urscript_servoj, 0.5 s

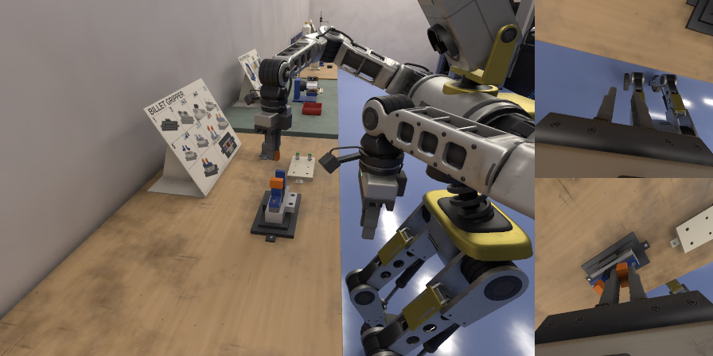R joints 115 22 -110 89 -67 81 91, 464 -76 160, 0 0 -100, -49 -87 0, 15. L joints 120 68 -106 137 -73 90 59, 290 229 152, 0 0 -100, -17 -99 0, 26. Torso joints 380. Base. Camera 466 697 507, 1 -88 -48, -100 -2 0
servoj([2.0081, 0.3830, -1.9263, 1.5577, -1.1630, 1.4093, 1.5807]) # right
rq_move(219) # right
servoj([2.0898, 1.1785, -1.8418, 2.3990, -1.2824, 1.5741, 1.0282]) # left
rq_move(194) # left
set_torso([0.380])
set_base([0.000, 0.000, 0.0000])

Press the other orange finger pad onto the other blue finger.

servoj([1.9740, 0.3478, -1.9015, 1.6150, -1.1921, 1.3811, 1.3479]) # right
rq_move(254) # right
servoj([2.0919, 1.1794, -1.8403, 2.3995, -1.2805, 1.5755, 1.0281]) # left
set_base([0.000, 0.000, -0.0001])
